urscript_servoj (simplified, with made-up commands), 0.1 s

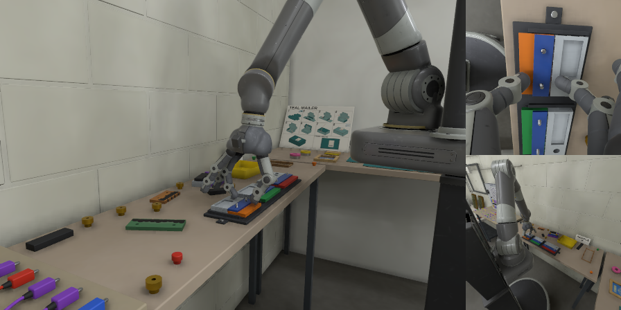R joints -57 26 -10 126 11 26 13, 355 344 853, 4 11 -99, 97 22 7, 35, tips 0 -31 176, 30 100 174, 0 27 178, -30 100 174. Torso joints 737. Base. Camera -129 963 1085, 64 -75 -17, -76 -65 1
servoj([-0.9918, 0.4484, -0.1733, 2.2074, 0.1877, 0.4582, 0.2182])
rq_move(197)
set_thumb([0.000, -0.031, 0.176])
set_index([0.030, 0.100, 0.174])
set_middle([0.000, 0.027, 0.178])
set_ring([-0.030, 0.100, 0.174])
set_torso([0.737])
set_base([0.000, 0.000, 0.0000])

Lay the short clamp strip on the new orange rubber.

servoj([-1.0085, 0.4127, -0.1921, 2.2030, 0.1545, 0.5058, 0.2266])
set_thumb([0.000, -0.030, 0.176])
set_index([0.030, 0.114, 0.166])
set_middle([0.000, 0.028, 0.178])
set_ring([-0.030, 0.113, 0.166])
set_base([0.000, 0.000, 0.0004])
